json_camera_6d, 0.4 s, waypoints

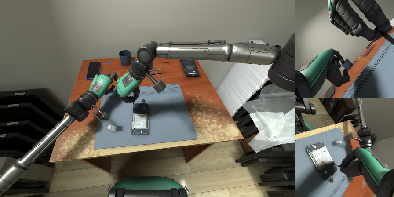R -64 2 517, 10 40 91, -90 44 -9, 0, tips 16 36 125, 21 49 123, 4 52 123, -9 33 67, -19 34 62. L -160 -78 604, 24 -20 95, -37 88 29, 11, tips 17 -29 106, 18 -65 108, 7 -44 74, -10 -40 66, -21 -39 60. Base. Head 0 44. Camera 1259, 0 -60 -80
{"right": {"position": [-0.064, 0.002, 0.517], "rotation": [0.433, 0.808, -0.400, -0.896, 0.436, -0.090], "gripper": 0.000, "thumb": [0.016, 0.036, 0.125], "index": [0.021, 0.049, 0.123], "middle": [0.004, 0.052, 0.123], "ring": [-0.009, 0.033, 0.067], "little": [-0.019, 0.034, 0.062]}, "left": {"position": [-0.160, -0.078, 0.604], "rotation": [0.897, 0.420, -0.139, -0.370, 0.884, 0.286], "gripper": 0.011, "thumb": [0.017, -0.029, 0.106], "index": [0.018, -0.065, 0.108], "middle": [0.007, -0.044, 0.074], "ring": [-0.010, -0.040, 0.066], "little": [-0.021, -0.039, 0.060]}, "base": [0.000, 0.000, 0.000], "head": [0.003, 0.766]}

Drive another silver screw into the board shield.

{"right": {"position": [-0.065, 0.003, 0.517], "rotation": [0.236, 0.865, -0.443, -0.960, 0.277, 0.029], "gripper": 0.000, "thumb": [0.015, 0.041, 0.123], "index": [0.021, 0.047, 0.122], "middle": [0.004, 0.050, 0.122], "ring": [-0.009, 0.032, 0.068], "little": [-0.019, 0.033, 0.063]}, "left": {"position": [-0.160, -0.078, 0.604], "rotation": [0.897, 0.420, -0.139, -0.370, 0.884, 0.285], "gripper": 0.011, "thumb": [0.017, -0.028, 0.106], "index": [0.018, -0.065, 0.108], "middle": [0.007, -0.044, 0.074], "ring": [-0.010, -0.040, 0.066], "little": [-0.021, -0.039, 0.060]}, "base": [0.000, 0.000, 0.000], "head": [0.004, 0.766]}
